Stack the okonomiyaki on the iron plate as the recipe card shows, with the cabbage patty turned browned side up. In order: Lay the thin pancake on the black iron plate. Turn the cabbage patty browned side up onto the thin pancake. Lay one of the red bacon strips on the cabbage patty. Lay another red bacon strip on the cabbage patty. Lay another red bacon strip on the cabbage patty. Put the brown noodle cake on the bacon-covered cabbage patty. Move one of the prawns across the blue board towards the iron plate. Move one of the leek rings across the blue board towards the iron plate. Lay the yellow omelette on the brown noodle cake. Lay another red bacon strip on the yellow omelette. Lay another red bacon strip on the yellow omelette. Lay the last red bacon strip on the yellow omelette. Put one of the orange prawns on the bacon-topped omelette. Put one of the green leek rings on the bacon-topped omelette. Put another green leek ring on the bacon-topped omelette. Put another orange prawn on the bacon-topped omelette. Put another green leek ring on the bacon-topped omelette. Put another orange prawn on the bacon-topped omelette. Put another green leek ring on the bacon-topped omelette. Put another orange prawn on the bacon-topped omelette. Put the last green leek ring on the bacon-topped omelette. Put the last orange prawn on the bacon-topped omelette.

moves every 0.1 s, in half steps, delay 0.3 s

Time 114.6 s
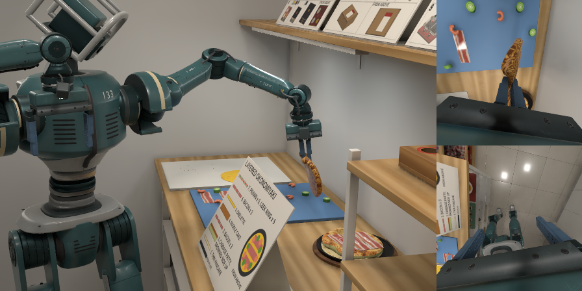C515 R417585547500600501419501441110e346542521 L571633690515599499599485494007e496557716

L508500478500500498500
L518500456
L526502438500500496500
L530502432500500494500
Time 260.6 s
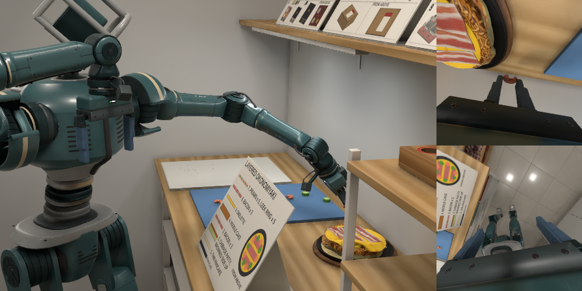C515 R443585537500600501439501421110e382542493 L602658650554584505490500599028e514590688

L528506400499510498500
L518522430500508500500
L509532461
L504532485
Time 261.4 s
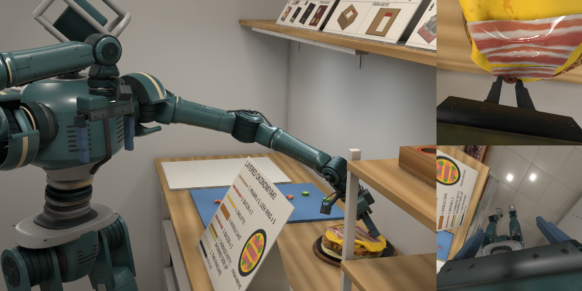C515 R443585537500600501439501421110e382542493 L610664620555584499501500600029e521598661

hold
hold
hold
hold
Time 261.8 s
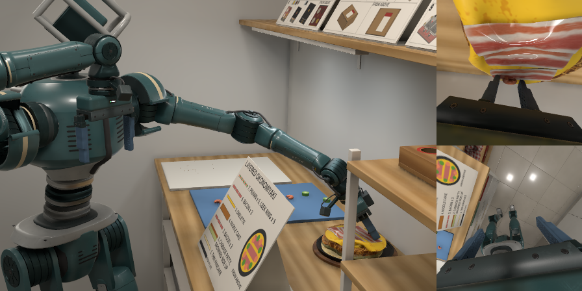C515 R443585537500600501439501421110e382542493 L610665620555583500501500600039e521598661

hold
L499496502
L500474508504504501500
L499456518508512500500
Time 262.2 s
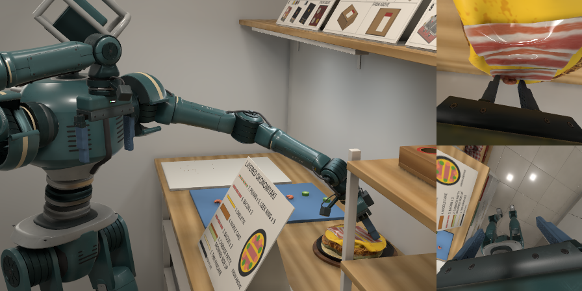C515 R443585537500600501439501421110e382542493 L610665620555583499501500600039e521598661

L494468544520528502500
L490492572534542505500
L489502582540550505500
L489504584540552505500
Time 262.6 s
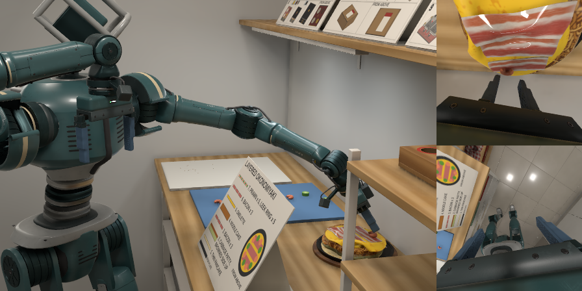C515 R443585537500600501439501421110e382542493 L610658625555584500512492599039e520594668

L488506586540552507500
L488506586540552507500
L488506586539554509500
L488506586538554511500
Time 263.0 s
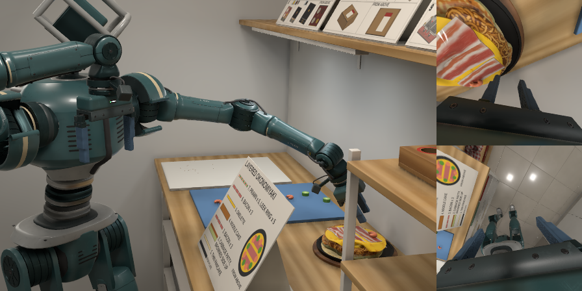C515 R443585537500600501439501421110e382542493 L607659644552585506548465580039e517591679

L488506586538554511500
L487506588538554511500
L487504588538554511500
L488504586537552510500
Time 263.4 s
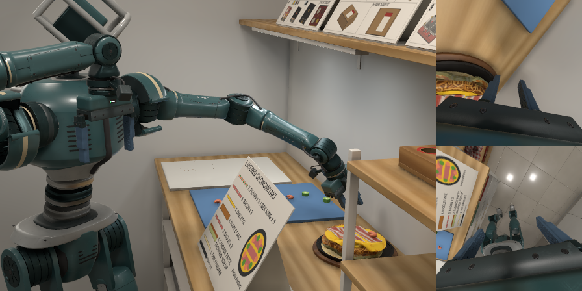C515 R443585537500600501439501421110e382542493 L604661663550586510577451541039e513589689

L488506586536552512500
L488506586537554515500
L489504584537554515500
L488504586537554515503
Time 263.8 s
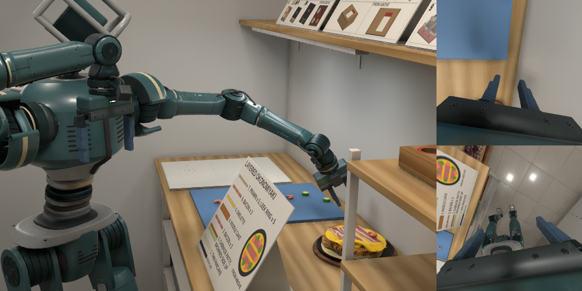C515 R443585537500600501439501421110e382542493 L601662683548587516588453493039e509587696

L486506585535554516500
L488506586534554518500
L489504584534552518500
L489504574531548515500
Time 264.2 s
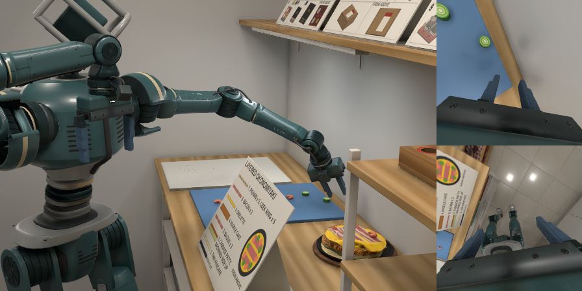C515 R443585537500600501439501421110e382542493 L599663701545587521579471446042e506586701

L492504558523538513500
L494502542516526509500
L496500522509514505500
hold
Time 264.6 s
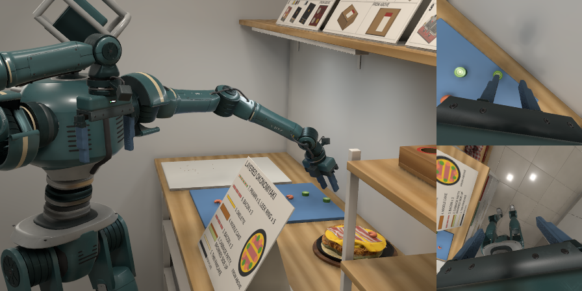C515 R443585537500600501439501421110e382542493 L596664718543587525557495418042e504586702

hold
hold
hold
hold
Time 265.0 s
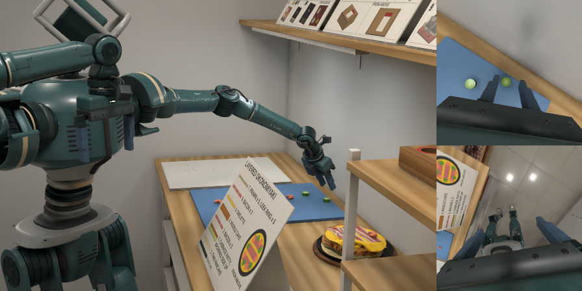C515 R443585537500600501439501421110e382542493 L596664721543587526552500415042e504586703

hold
hold
hold
hold
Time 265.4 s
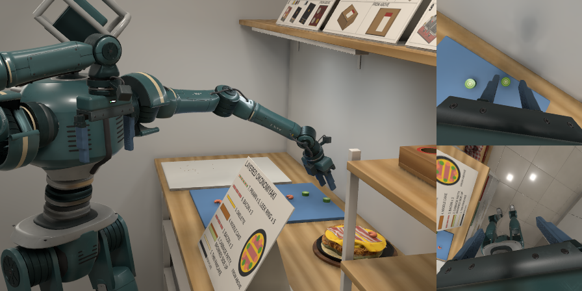C515 R443585537500600501439501421110e382542493 L596664721543587526552500415042e504586703

hold
hold
hold
hold
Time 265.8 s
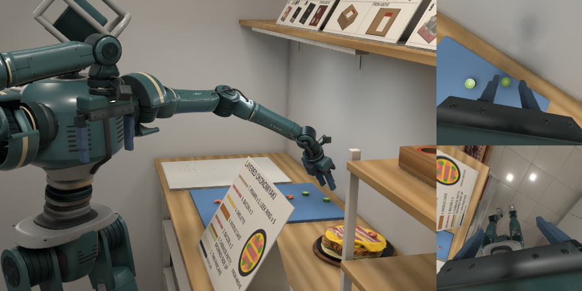C515 R443585537500600501439501421110e382542493 L596664720543587526552499415042e504586703

hold
hold
hold
hold
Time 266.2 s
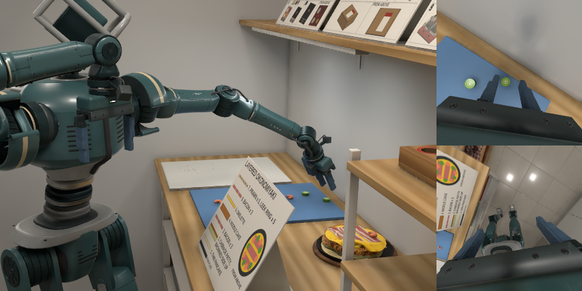C515 R443585537500600501439501421110e382542493 L596664720543587526552499415042e504586703

hold
hold
hold
hold
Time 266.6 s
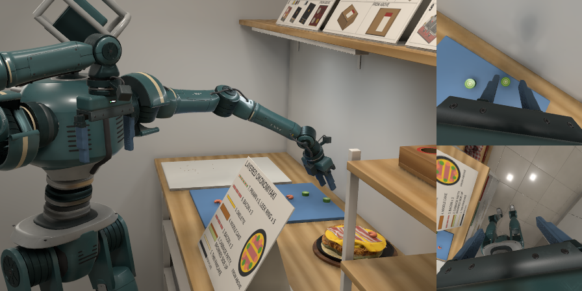C515 R443585537500600501439501421110e382542493 L596664720543587526552499415042e504586703

hold
hold
hold
hold
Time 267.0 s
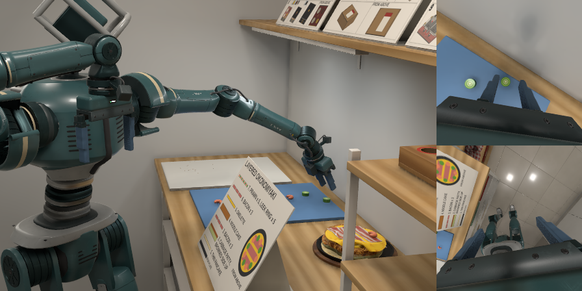C515 R443585537500600501439501421110e382542493 L596664720543587526552500415042e504586703

hold
hold
L500506500
L498516499499500502500e511500491
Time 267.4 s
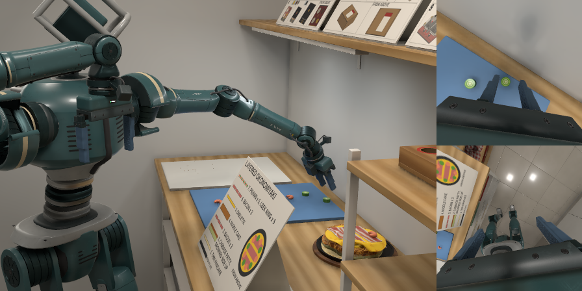C515 R443585537500600501439501421110e382542493 L596664720543587526552500415042e504586703

L498524499e513498485
L501522502e515502483
L503518505e513502483
L505508505
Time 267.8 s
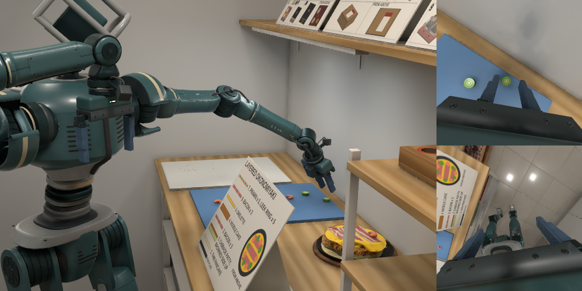C515 R443585537500600501439501421110e382542493 L596667720542587525552500415042e505586701

hold
L499502502
hold
hold
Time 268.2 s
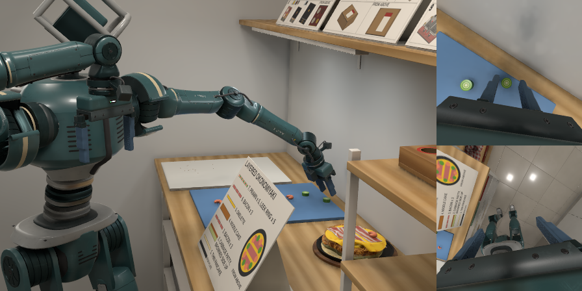C515 R443585537500600501439501421110e382542493 L596669721542587525552500415042e507586698

hold
hold
hold
hold
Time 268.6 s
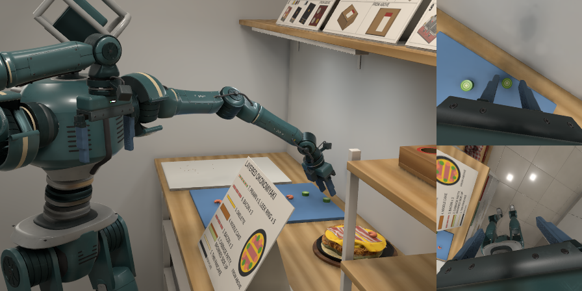C515 R443585537500600501439501421110e382542493 L596670721542587525552500415042e507586698

hold
L500518500502500499500
L498536499
L498534499
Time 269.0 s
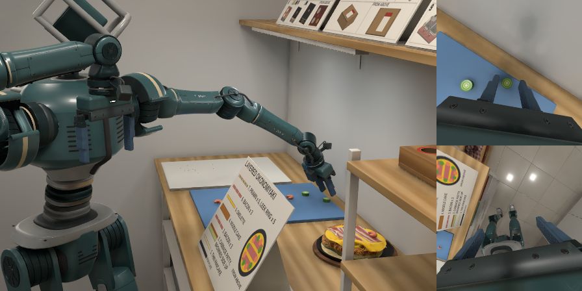C515 R443585537500600501439501421110e382542493 L596670721542587525552500415042e507586698

L499522502
L500512500
hold
hold
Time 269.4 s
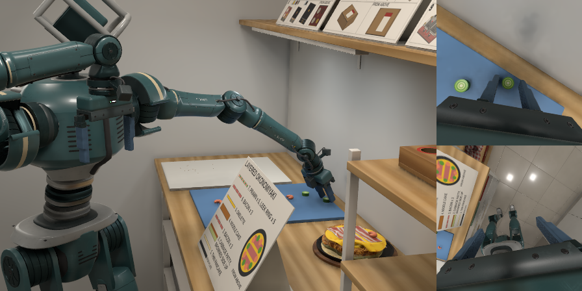C515 R443585537500600501439501421110e382542493 L596676721543587526552500415042e509590695

L500502500500500500496
hold
L499502502500500500496
hold
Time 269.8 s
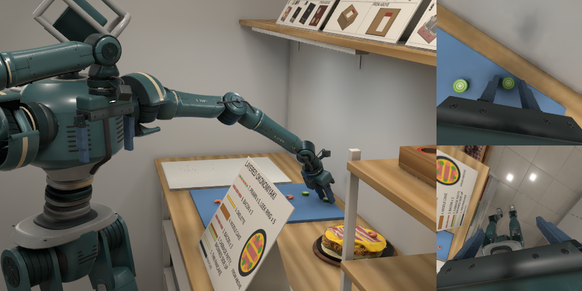C515 R443585537500600501439501421110e382542493 L596677721543586526552500415038e509590695

L499502502501500502496
hold
L499502502500500500496
hold
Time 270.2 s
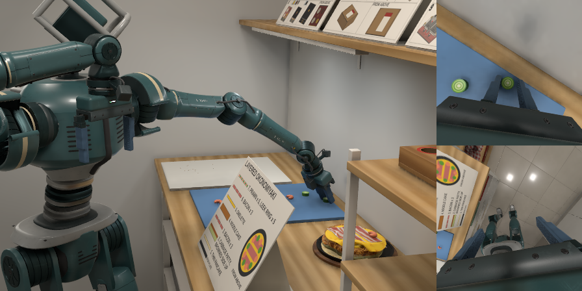C515 R443585537500600501439501421110e382542493 L596677721543586526552500415030e509591695

L499502502500500500496
hold
L499502502502500501496
hold
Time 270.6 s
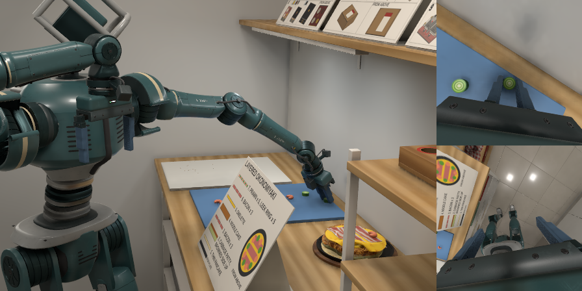C515 R443585537500600501439501421110e382542493 L596677721543586526552500415025e509591695

L499502502500500500496
hold
L499502502499500502505
hold
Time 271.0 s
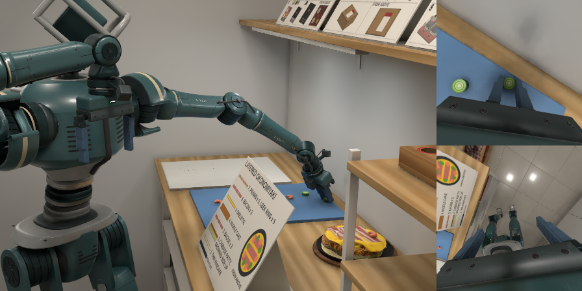C515 R443585537500600501439501421110e382542493 L596677721543586526552500415024e509591695

hold
hold
hold
hold
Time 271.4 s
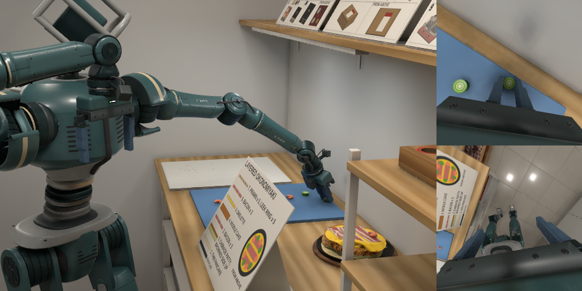C515 R443585537500600501439501421110e382542493 L596677721543587526552500415024e509591695

hold
L501474498
L501444496
L501428482501498498500
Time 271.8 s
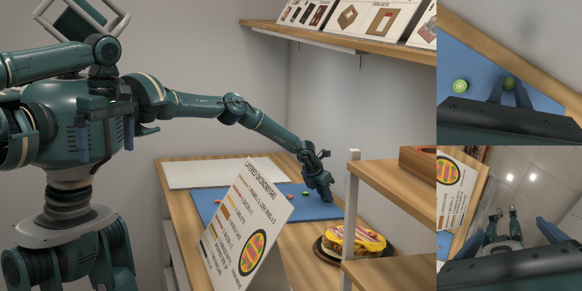C515 R443585537500600501439501421110e382542493 L596677721543587526552500415024e509591695

L504430457
L508454419499498496500
L513482389498496493500
L515496375498494493500
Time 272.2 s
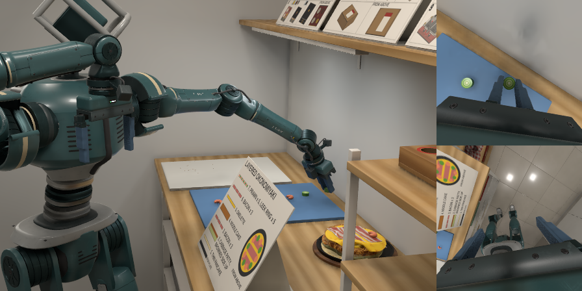C515 R443585537500600501439501421110e382542493 L596663717543586526552500415024e505583702

L513498373498496493500
L511496372498496493500e533498455
L511496374497496495500e539496443
L511496374497496495500
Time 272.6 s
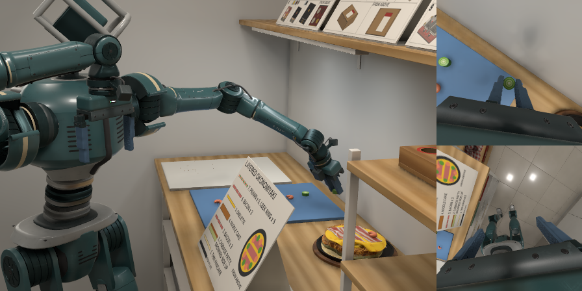C515 R443585537500600501439501421110e382542493 L599660691547584527555496417024e509582697

L511498374498496493500
L511498374498496493500
L513496375498496493500
L511496374498496493500
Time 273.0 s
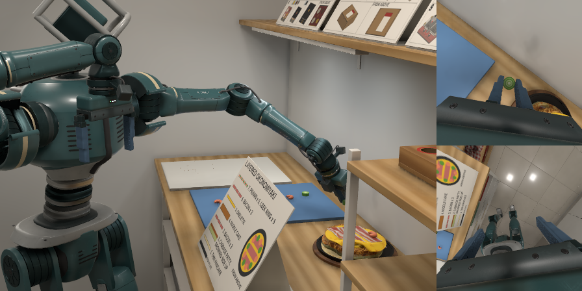C515 R443585537500600501439501421110e382542493 L602659663550583527558492419024e517582684

L511496374498496493500
L513496375498496493500
L511500380498496493500
L506514406
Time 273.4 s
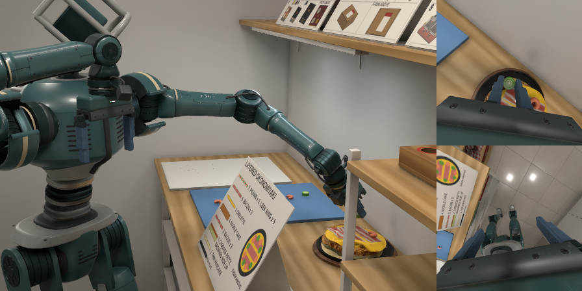C515 R443585537500600501439501421110e382542493 L604658635553580527560488421024e522584664

L506526435499498496500
L503532468
L501528490498500499511
L502516501
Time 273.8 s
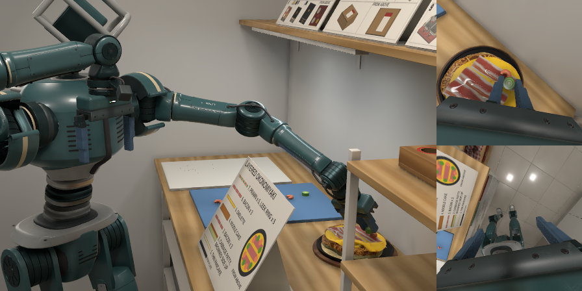C515 R443585537500600501439501421110e382542493 L606661614555579528561485423024e522590643

hold
hold
hold
hold
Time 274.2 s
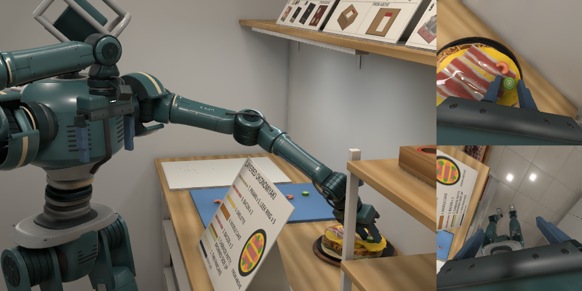C515 R443585537500600501439501421110e382542493 L607664612555579528561484423035e522593640

hold
hold
hold
L499496502
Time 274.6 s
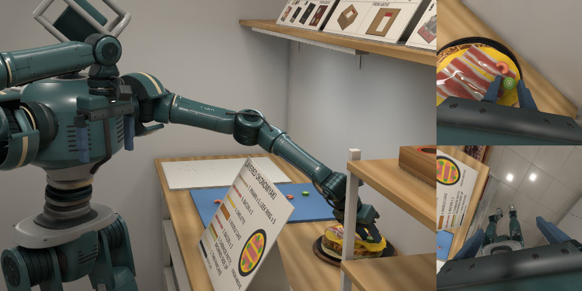C515 R443585537500600501439501421110e382542493 L607664612555579528561484423035e522593640

L497478510
L495460524
L489470559501500504500
L481492596500500508500
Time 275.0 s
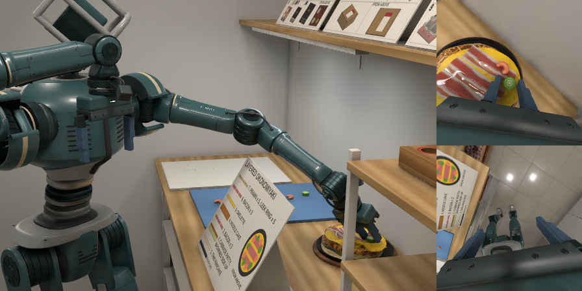C515 R443585537500600501439501421110e382542493 L606662613555579527561484423035e522591642

L475504616497498510500e494470610
L475506618497498510503
L475506618499500510500
L474506620499500510500
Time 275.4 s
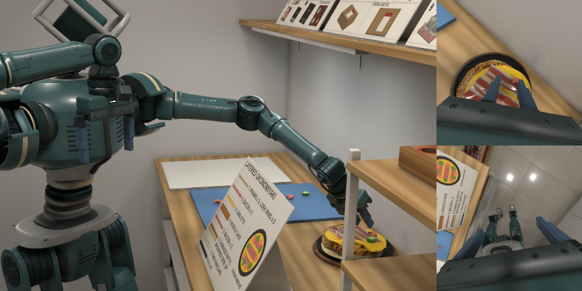C515 R443585537500600501439501421110e382542493 L602659632552581527562486423035e523584662

L474506620499498510500
L474506620498498508500
L475506618498498508500
L473506617499498510500
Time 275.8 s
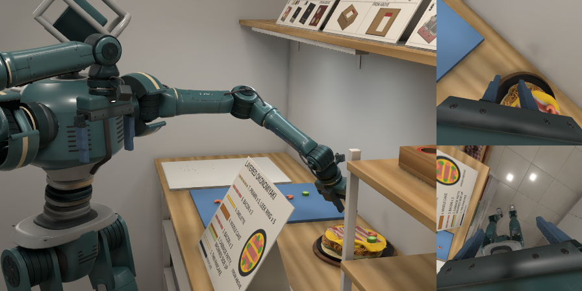C515 R443585537500600501439501421110e382542493 L596660658545585527564490423038e517582683

L473506617499500510500
L474506620499500510500
L474506620497498510500
L474506620498498508503
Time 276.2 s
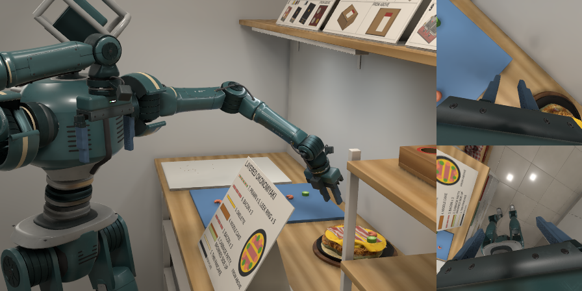C515 R443585537500600501439501421110e382542493 L590662684539588526565493424038e507581699

L475506618500498508500
L473506615500500508500
L475504611500500508500
L477504604500498508500
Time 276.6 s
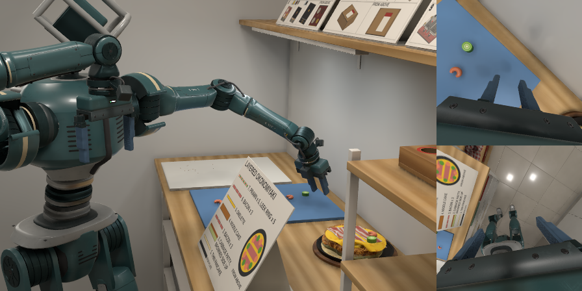C515 R443585537500600501439501421110e382542493 L585663710533591525566497425041e500581707

L483504581498498506500
L489502555499500504500
L494500527
hold
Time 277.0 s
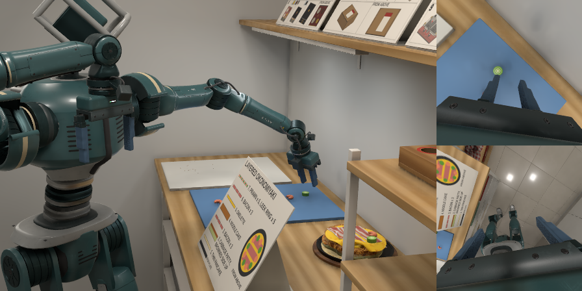C515 R443585537500600501439501421110e382542493 L580664732528593524566499425041e497581710

hold
L500500500
hold
hold
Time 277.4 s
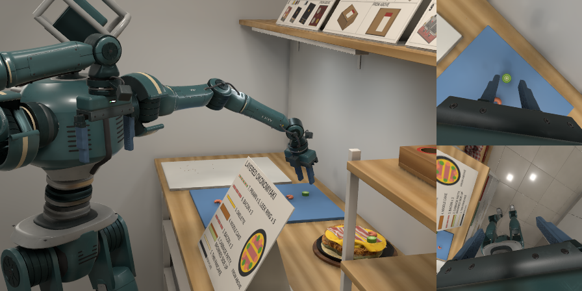C515 R443585537500600501439501421110e382542493 L579664736527593524566500425041e497581710

hold
hold
hold
hold
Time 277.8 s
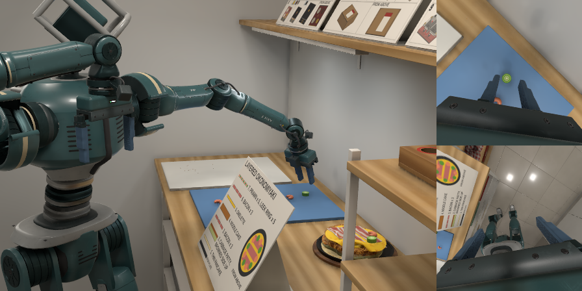C515 R443585537500600501439501421110e382542493 L579664736527593524566500425041e497581710

hold
hold
hold
hold
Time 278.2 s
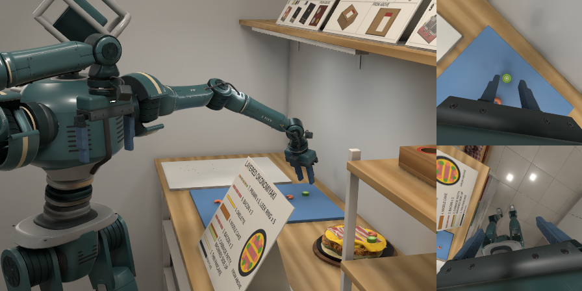C515 R443585537500600501439501421110e382542493 L579664736527593524566500425041e497581710

hold
hold
hold
hold
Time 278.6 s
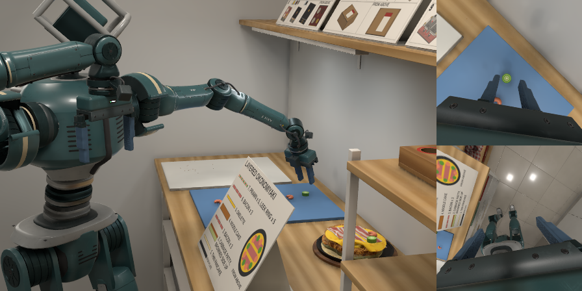C515 R443585537500600501439501421110e382542493 L579664736527593524566500425041e497581710

hold
hold
hold
hold
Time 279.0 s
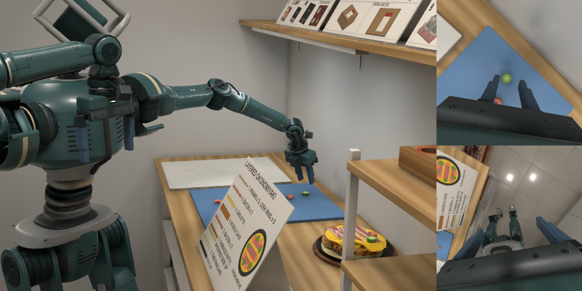C515 R443585537500600501439501421110e382542493 L579664736527593524566500425041e497581710

hold
hold
hold
hold
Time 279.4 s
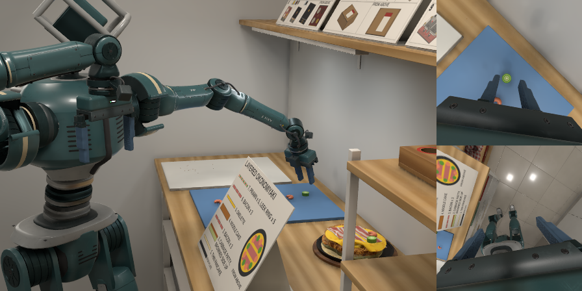C515 R443585537500600501439501421110e382542493 L579664736527593524566500425041e497581710

hold
hold
L501522502
L501542504
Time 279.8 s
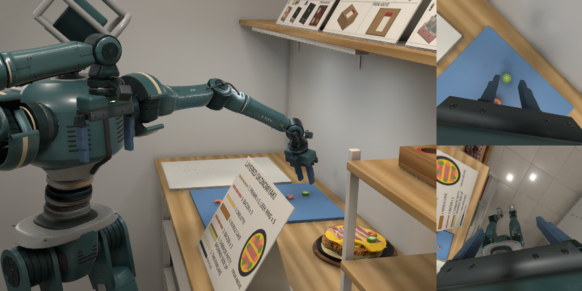C515 R443585537500600501439501421110e382542493 L579664736527593524566500425041e497581710

L501548502
L499544502
L500534500
L500522500
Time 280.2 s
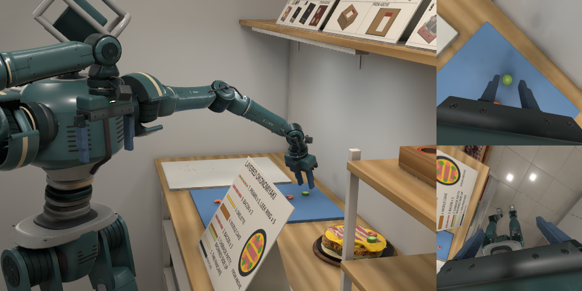C515 R443585537500600501439501421110e382542493 L579672737527593524566500425041e501584706

L500510500
hold
hold
L500500500500500500496
